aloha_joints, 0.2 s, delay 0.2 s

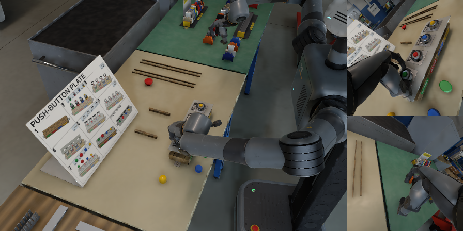R joints 116 121 -110 123 -113 83 -101, 440 -431 153, 1 -1 -100, 57 -82 1, 29, tips 17 15 108, 27 77 109, 6 44 75, -13 40 66. L joints 108 82 -125 106 -50 25 147, 540 169 68, 0 -1 -100, -68 74 -1, 21, tips 17 -21 108, 26 -70 109, 6 -45 63, -14 -42 56. Torso joints 615. Base. Camera 455 949 991, 10 -70 -71, -99 -14 0
[1.883, 1.433, -2.189, 1.855, -0.866, 0.436, 2.560, 0.21, 0.017, -0.021, 0.108, 0.026, -0.070, 0.109, 0.006, -0.045, 0.063, -0.014, -0.042, 0.056, 2.024, 2.116, -1.917, 2.150, -1.967, 1.452, -1.771, 0.30, 0.017, 0.015, 0.108, 0.027, 0.077, 0.109, 0.006, 0.044, 0.075, -0.013, 0.040, 0.066, 0.615, 0.000, 0.000, 0.000]

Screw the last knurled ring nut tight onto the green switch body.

[1.671, 1.399, -1.970, 1.735, -0.649, 0.659, 2.042, 0.06, 0.018, -0.031, 0.105, 0.025, -0.061, 0.106, 0.006, -0.045, 0.063, -0.014, -0.043, 0.056, 2.024, 2.113, -1.918, 2.146, -1.966, 1.450, -1.771, 0.29, 0.016, 0.016, 0.107, 0.026, 0.078, 0.109, 0.006, 0.043, 0.075, -0.013, 0.040, 0.066, 0.615, 0.000, 0.000, 0.000]
